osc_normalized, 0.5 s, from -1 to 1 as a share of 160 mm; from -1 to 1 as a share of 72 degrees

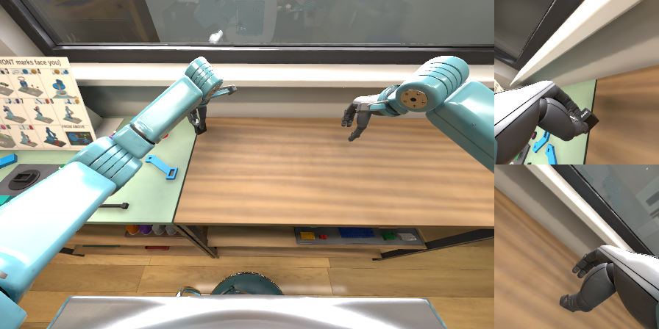R 565 -313 929, 0 0 -100, 99 -10 0, 49, tips 16 14 124, 21 79 126, 4 79 126. L 645 176 884, -6 5 -100, -72 -69 0, 13, tips 15 -31 124, 17 -60 125, 3 -59 124. Base. Camera 175 0 1274, 59 0 -80, 1 -100 0

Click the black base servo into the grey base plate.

[0.000, 0.000, 0.000, 0.000, 0.000, 0.000, -0.03, 0.000, 0.000, 0.000, 0.000, 0.000, 0.000, 0.000, 0.000, 0.000, -0.269, -0.539, 0.037, 0.025, 0.002, -0.214, 1.00, -0.009, -0.001, 0.000, 0.000, 0.000, 0.000, 0.000, 0.000, 0.000, 0.000, 0.000, 0.000]
